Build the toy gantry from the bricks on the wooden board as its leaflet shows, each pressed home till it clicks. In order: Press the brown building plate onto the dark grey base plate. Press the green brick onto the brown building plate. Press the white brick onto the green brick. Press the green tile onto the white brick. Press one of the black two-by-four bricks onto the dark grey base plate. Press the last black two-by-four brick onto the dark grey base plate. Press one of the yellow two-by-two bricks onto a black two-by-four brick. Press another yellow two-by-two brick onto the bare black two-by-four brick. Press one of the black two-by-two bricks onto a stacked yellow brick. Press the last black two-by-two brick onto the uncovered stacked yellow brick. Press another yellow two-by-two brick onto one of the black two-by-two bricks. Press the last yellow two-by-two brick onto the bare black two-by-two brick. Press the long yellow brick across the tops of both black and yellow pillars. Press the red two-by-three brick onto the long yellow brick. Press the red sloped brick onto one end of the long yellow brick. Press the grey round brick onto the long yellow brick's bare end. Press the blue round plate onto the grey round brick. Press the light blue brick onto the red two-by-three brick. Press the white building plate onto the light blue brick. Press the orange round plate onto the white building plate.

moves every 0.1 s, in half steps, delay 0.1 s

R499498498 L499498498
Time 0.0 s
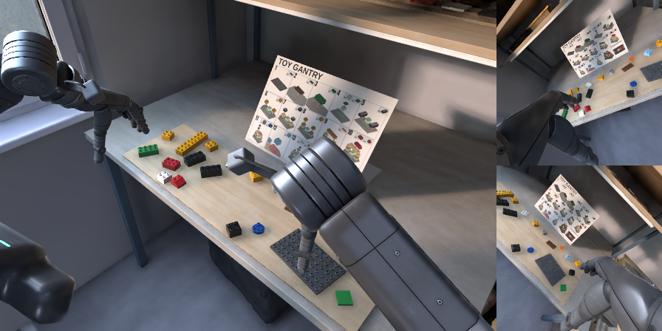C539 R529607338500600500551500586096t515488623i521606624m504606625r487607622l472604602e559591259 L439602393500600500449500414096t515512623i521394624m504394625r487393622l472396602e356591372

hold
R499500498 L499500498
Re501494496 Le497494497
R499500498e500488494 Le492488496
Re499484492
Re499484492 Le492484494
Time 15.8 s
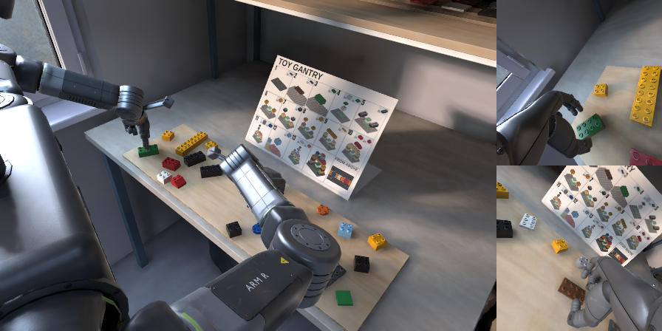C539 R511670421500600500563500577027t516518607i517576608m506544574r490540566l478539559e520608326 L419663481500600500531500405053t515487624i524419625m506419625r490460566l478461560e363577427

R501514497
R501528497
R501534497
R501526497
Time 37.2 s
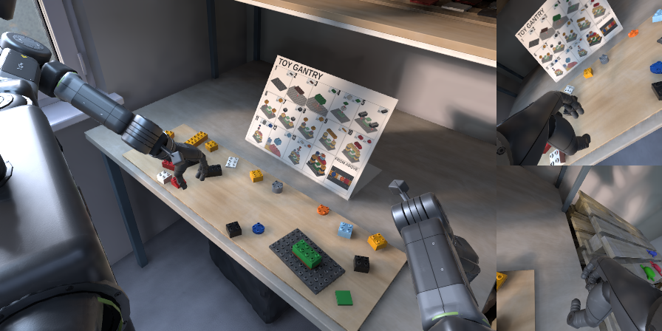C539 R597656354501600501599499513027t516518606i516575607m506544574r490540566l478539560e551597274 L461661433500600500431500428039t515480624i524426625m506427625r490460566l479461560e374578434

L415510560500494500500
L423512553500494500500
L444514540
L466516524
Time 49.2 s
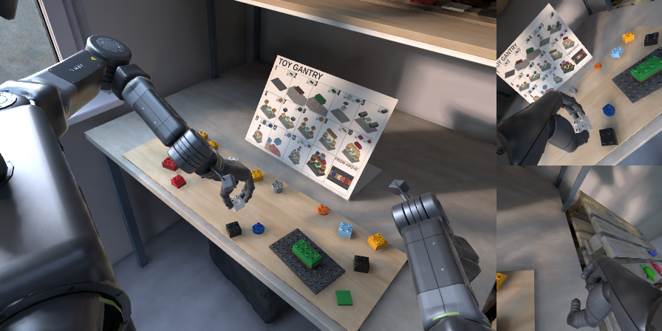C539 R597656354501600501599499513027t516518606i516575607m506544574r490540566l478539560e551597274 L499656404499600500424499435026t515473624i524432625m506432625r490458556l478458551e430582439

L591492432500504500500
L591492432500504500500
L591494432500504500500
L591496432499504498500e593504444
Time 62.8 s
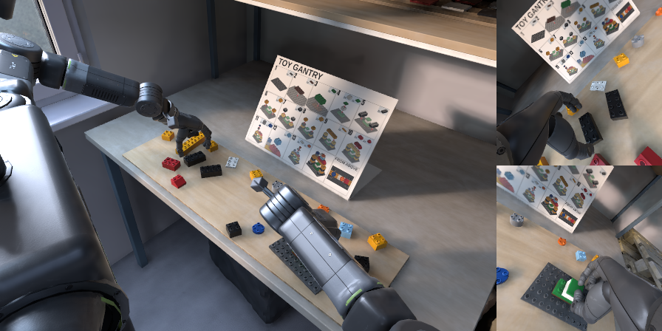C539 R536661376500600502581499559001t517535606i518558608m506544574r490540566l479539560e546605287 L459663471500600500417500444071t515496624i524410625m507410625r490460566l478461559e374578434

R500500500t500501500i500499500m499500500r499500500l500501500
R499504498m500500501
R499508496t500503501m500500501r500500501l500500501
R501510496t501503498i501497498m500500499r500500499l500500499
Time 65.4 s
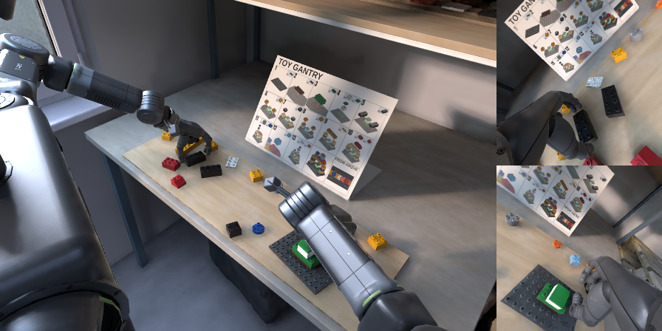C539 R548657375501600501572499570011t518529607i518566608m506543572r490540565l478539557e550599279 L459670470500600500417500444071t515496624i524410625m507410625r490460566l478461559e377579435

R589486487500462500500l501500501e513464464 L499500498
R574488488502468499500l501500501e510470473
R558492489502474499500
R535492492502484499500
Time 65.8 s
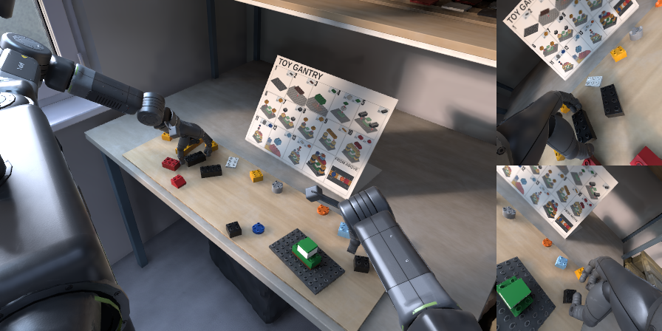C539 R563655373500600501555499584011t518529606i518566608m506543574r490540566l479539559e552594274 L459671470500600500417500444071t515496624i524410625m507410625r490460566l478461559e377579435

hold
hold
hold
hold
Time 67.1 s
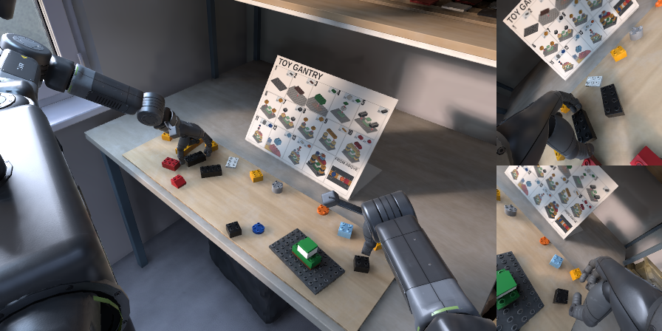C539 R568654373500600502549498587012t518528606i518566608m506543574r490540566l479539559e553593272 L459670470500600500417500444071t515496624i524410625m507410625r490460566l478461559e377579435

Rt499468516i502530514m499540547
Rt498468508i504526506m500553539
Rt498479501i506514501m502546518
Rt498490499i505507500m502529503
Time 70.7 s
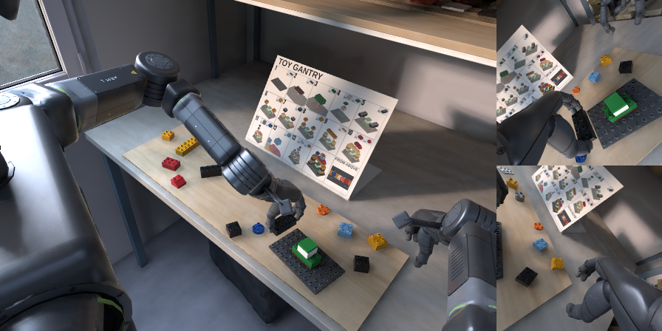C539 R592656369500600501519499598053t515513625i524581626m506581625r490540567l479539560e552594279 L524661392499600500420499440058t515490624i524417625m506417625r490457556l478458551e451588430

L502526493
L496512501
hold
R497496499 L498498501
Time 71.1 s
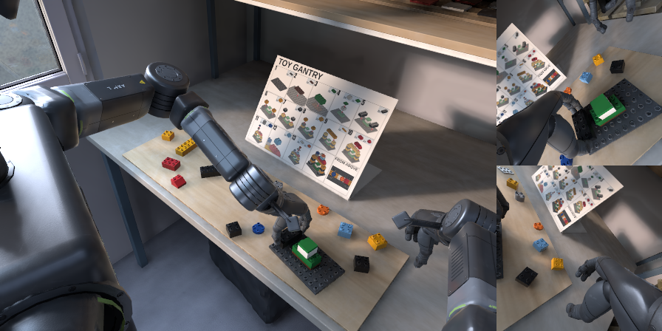C539 R592656370500600501519499598053t515513625i524581626m506581625r490540567l479539560e551594279 L526666389499600500420499440058t515490624i524417625m506417625r490457556l478458551e454592428

hold
hold
hold
R496496501 L496498501
R497496503
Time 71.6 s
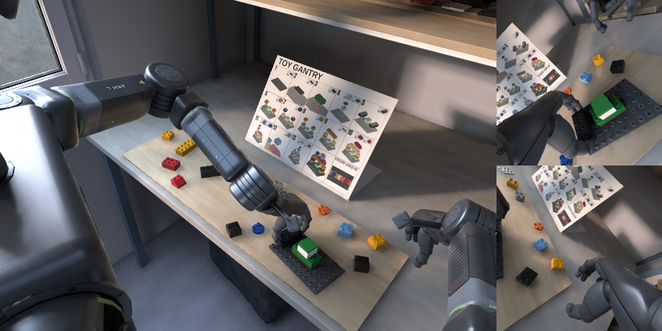C539 R592656369500600501519499598053t515513625i524581626m506581625r490540567l479539560e552594278 L527666389499600500420499440058t515490624i524417625m506417625r490457556l478458551e454592428

L496498501
hold
hold
hold
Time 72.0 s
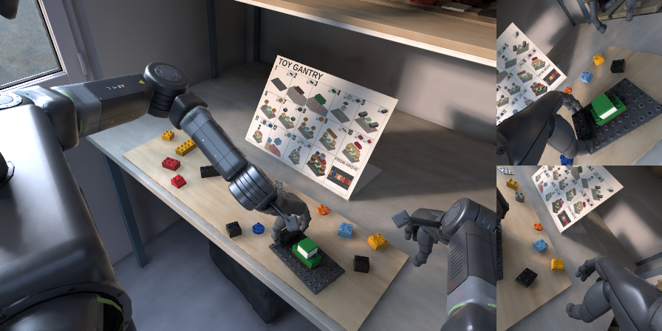C539 R592655370500600501519499598053t515513625i524581626m506581625r490540567l479539560e551594279 L526666389499600500420499440058t515490624i524417625m506417625r490457556l478458551e453592428

L498500501
L501502502501500497500
L501504502
L498504501
L497506499
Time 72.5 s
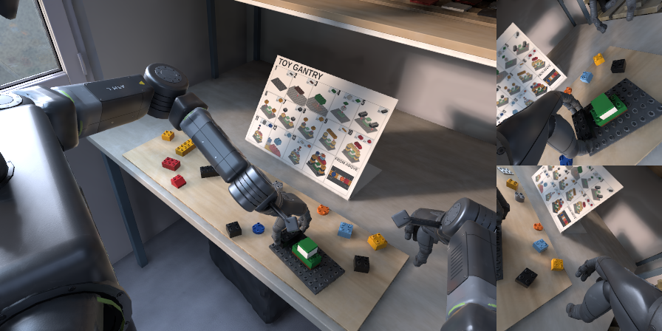C539 R592655370500600501519499598053t515513625i524581626m506581625r490540567l479539560e551594279 L527667390500600500420500440058t515490624i524417625m506417625r490457556l478458551e453592428

L497506499
L497504499
hold
hold
L497504499t502462491i499520497m500519495
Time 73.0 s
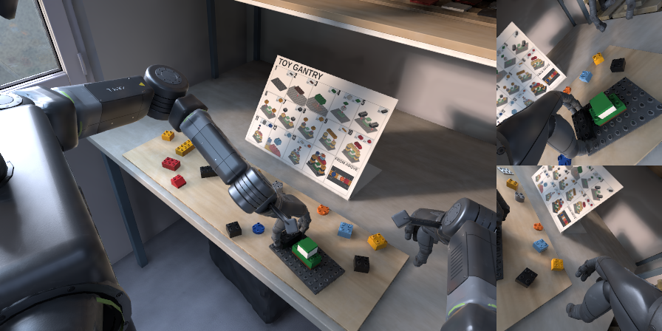C539 R592655370500600501519499598053t515513625i524581626m506581625r490540567l479539560e551594279 L527668390500600500420501440058t515490624i524417625m506417625r490457556l478458551e453593428

L497508499t503455487i499523496m499522494
L496510499t503454487i498524496m499523494
L496514499t503454486
L496518499
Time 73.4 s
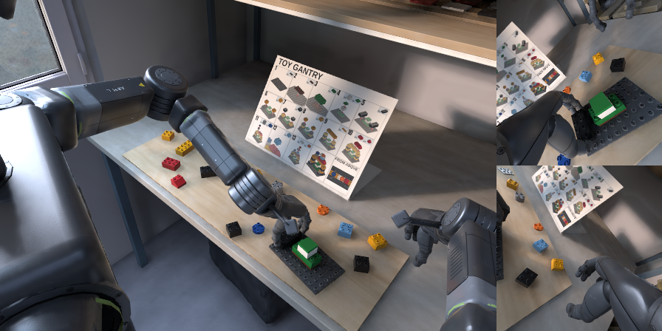C539 R592655370500600501519499598053t515513625i524581626m506581625r490540567l479539560e551594279 L527669390501600500420501440057t514489624i524417625m506417625r490457556l478458551e453594427

L496518499
L494520500
L494524500
L494528500t505454487
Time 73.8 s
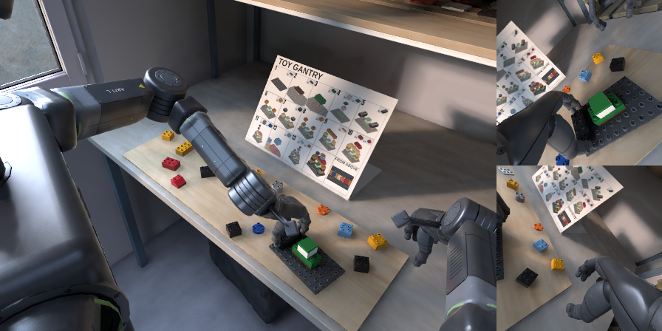C539 R592655370500600501519499598053t515513625i524581626m506581625r490540567l479539560e551594279 L527669390501600500420501440057t514489624i523417625m506417625r490457556l478458551e453594427

L494530500
L500500500500500500500
hold
hold
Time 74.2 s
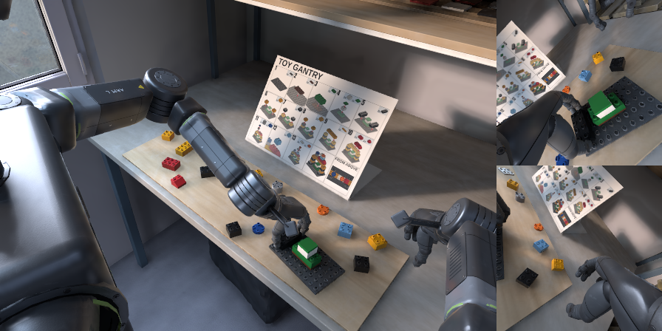C539 R592656370500600501519499598053t515513625i524581626m506581625r490540567l479539560e551594279 L527670390501600501420501440057t514490624i523418625m506418625r490457556l478458551e453595427

hold
hold
hold
Lt505455488i499522496m500521495
L498500501t502478497i499511499m500510498
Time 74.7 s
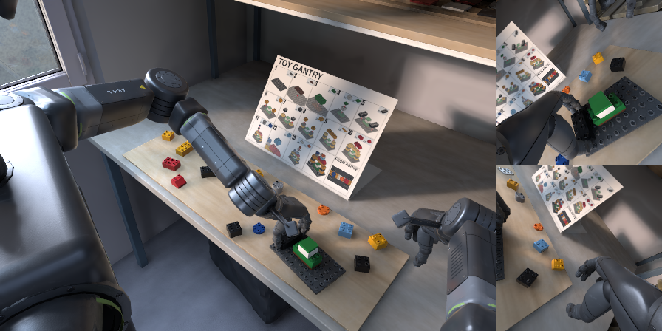C539 R592655370500600501519499598053t515513625i524581626m506581625r490540567l479539560e551594279 L527670390502600501420502440057t514490624i524418625m506418625r490457556l478458551e453595427

Lt500501500i499500500m500501500
L497498499i500499500m500499500
L496494499t500501500i500498500m500498500
L496484499t500501500i500498500m500498500
L494470502t500502500i500497500m500497500
L484458516500502500500t501508499i500492500m500492500r500500503l500501501
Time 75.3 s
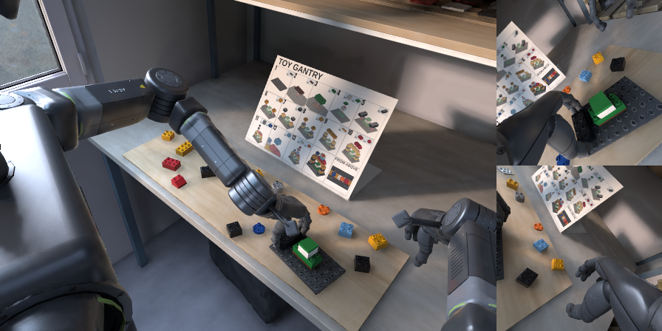C539 R592656370500600501519499598053t515513625i524581626m506581625r490540567l479539560e551594279 L527669390501600501420501440063t514493624i523415625m506415625r490457556l478458551e453594427

L470456535500506500500t501511500i500487500m500487500r500501504l501502505e458462533
L450468559500510500500i500488500m500488500r500502507l500501504e430462544
L437482576500514500500i500495500m500494500r500501504l500501503e406468548
L429492583500516500500t500501500m500499500r500500503l501502503e389474546
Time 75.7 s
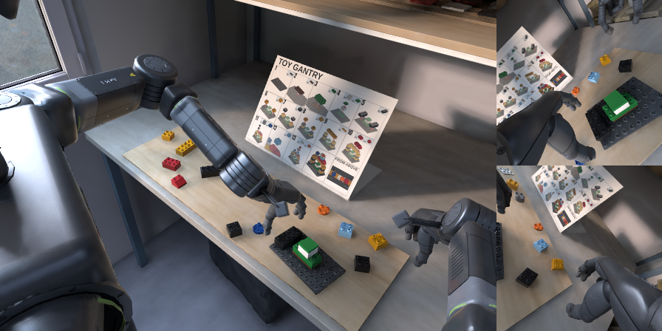C539 R592655370500600501519499598053t515513625i524581626m506581625r490540567l479539560e551594279 L522661396501600501418502443086t515503624i523403625m506403625r490458560l478460555e445588433

L427494585500516500500t500499500i500502500m500501500r500500502l501502503e386476536
L429496585500516500500r500500502e385474528
L429498585500518500500
L431498584500518500500r500501501l500499501
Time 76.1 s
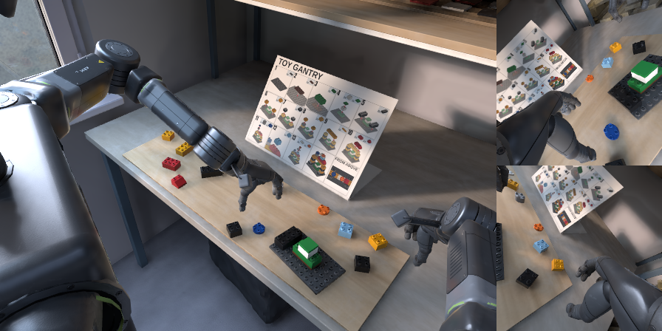C539 R592655370500600501519499598053t515513625i524581626m506581625r490540567l479539560e551594279 L507660413502600501412502452086t515504624i523403626m506402625r490459564l479462558e422583441

L430496582500518500500r500501501
L430498582500516500500l500499501
L429498585500516500500r500501501e415474491
L431500584500516500500
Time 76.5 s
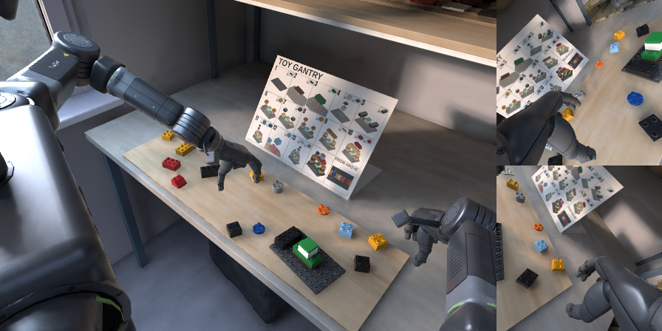C539 R592655370500600501519499598053t515513625i524581626m506581625r490540567l479539560e552594279 L493660431502600500407502464086t515503624i523403625m506402625r490459565l479461559e400579441

L431500584500516500500
L434504579503514501500
L441508570503512501500
L458514550501508502500
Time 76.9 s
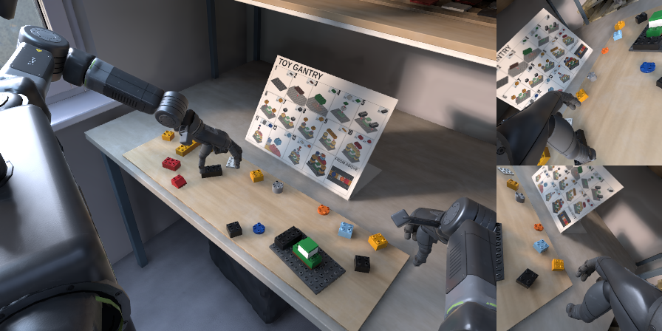C539 R592655370500600501519499598053t515513625i524581626m506581625r490540567l479539560e551594279 L479661448502600500404502474086t515503624i523403625m506402625r490460566l479461559e386576438

L474514530500506500500
L487508513
hold
hold
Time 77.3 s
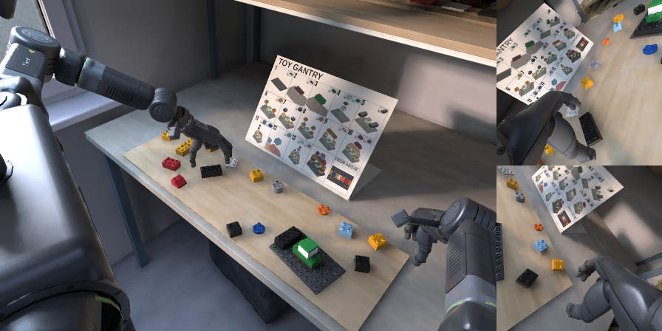C539 R592655370500600501519499598053t515513625i524581626m506581625r490540567l479539560e551594279 L473664456502600500402502478086t515503624i523403625m506402625r490460566l479461559e383576437

hold
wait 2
L501498496
hold
hold
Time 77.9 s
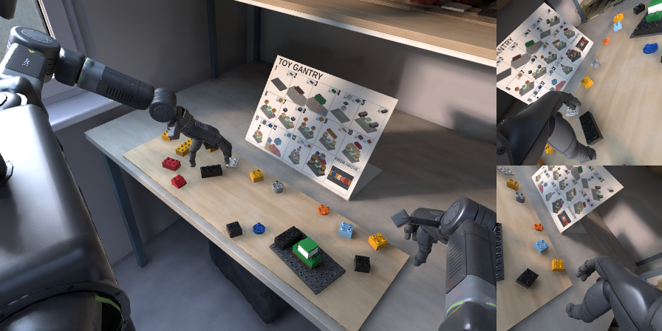C539 R592655370500600501519499598053t515513624i524581626m506581625r490540567l479539560e551594279 L473664456502600500402502478086t515503624i523403625m506402625r490460566l479461559e383576437

L501496496
hold
hold
L499516498t500494500i500505500m500505500
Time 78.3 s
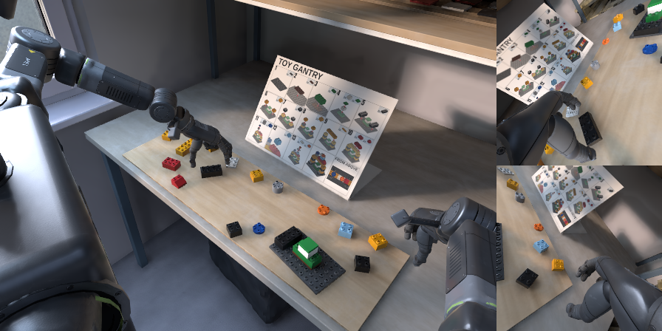C539 R592655370500600501519499598053t515513625i524581626m506581625r490540567l479539560e551594279 L473664455502600500402502478086t515503624i523403625m506402625r490460566l479461559e383576437

L499532498e511516503
L499536498501500502500t500494500m500505500e514520504
L501524497t500494500i500505500m500505500
L501510497t500494500m500505500
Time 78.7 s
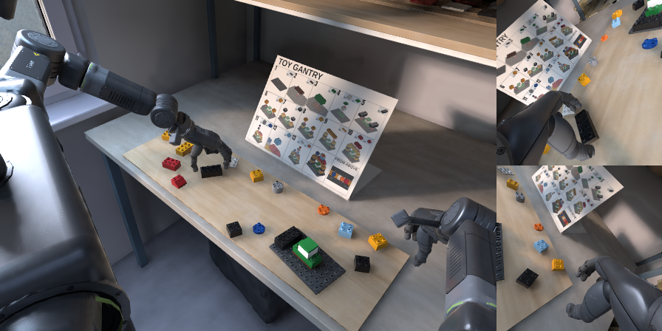C539 R592655370500600501519499598053t515513625i524581626m506581625r490540567l479539560e551594279 L473670456501600501402501478074t515497624i523408625m506408625r490460566l479461559e385579438

Lt500495500i500505500m500505500
Lt500495500i501505500m500505500
Lt500495500m500505500
Lt500495500i500505500m500505500
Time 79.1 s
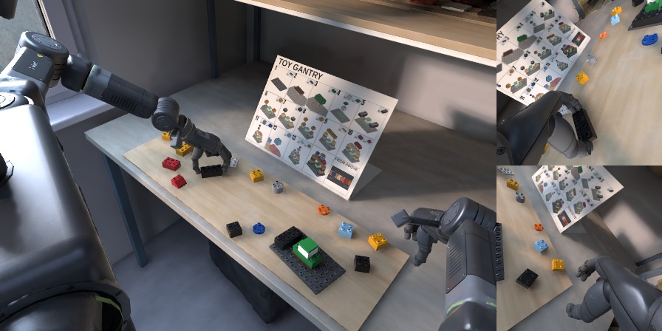C539 R592655370500600501519499598053t515513624i524581626m506581625r490540567l479539560e551594279 L473671455501600501402501478063t515492624i523414625m506413625r490460566l479461559e386579438

Lt500496500i500502500m500501500
Lt501487499i499506500m500505499r500499498l500500499
Lt502477497i499510499m500509498r500500497l501500497
Lt502474496i499512499m500512498r500500497
Lt502474496i499514499m500513498r500500497
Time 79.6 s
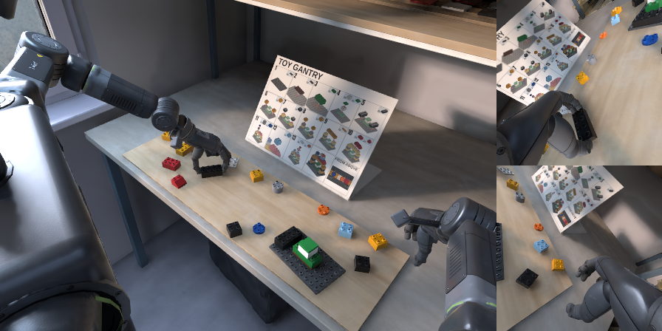C539 R592655370500600501519499598053t515513624i524581626m506581625r490540567l479539560e551594279 L473671455501600501402501478058t515489624i524416625m506415625r490460564l479461557e386579438

Lr500500497l501499498
L501490496t501474496r500500497l501499498
L502476493r500500497l500500498
L514466478500498500500r500500497l500500498
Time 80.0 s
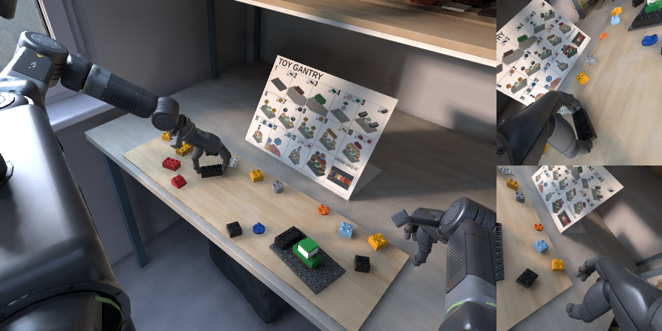C539 R592655370500600501519499598053t515513625i524581626m506581625r490540567l479539560e551594279 L473670455501600501402501478058t515489624i524416625m506416625r490460560l479460555e385579438

L532462456500496500500
L551464430500494500500r500499498l500499498
L563468418500490500500
L569474410500488500500
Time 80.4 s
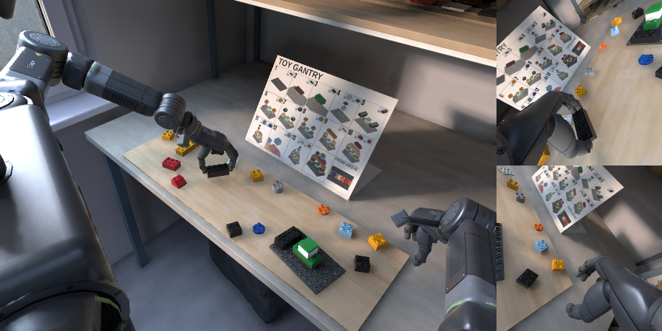C539 R592655370500600501519499598053t515513625i524581626m506581625r490540567l479539560e551594279 L480663446501600501403501475058t515489624i524416625m506416625r490460558l479460552e386578438

L572478406500488500500r499499499l500499499
L571480409500488500500
L570480407499488498500e592510509
L568480408499486498500t502474496r500499499
